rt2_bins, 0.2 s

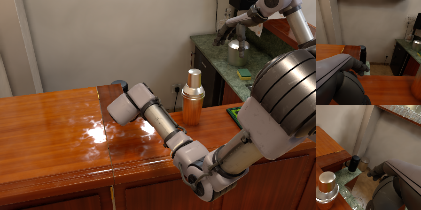R 539 -188 281, 0 23 -97, 100 0 0, 96, tips 15 -12 123, 26 105 124, 5 106 125, -16 106 122, -40 102 103. L 598 109 75, -7 -62 -78, -99 11 0, 96, tips 15 12 123, 26 -105 124, 5 -106 125, -16 -106 122, -40 -102 103. Base. Camera -166 617 757, 67 -48 -57, -58 -81 1

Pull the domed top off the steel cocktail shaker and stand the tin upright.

0 131 133 124 138 129 127 0 128 128 128 128 128 128 128 128 128 128 128 128 128 128 128 126 115 130 99 131 123 0 128 128 128 128 128 128 128 128 128 128 128 128 128 128 128 128 128 128
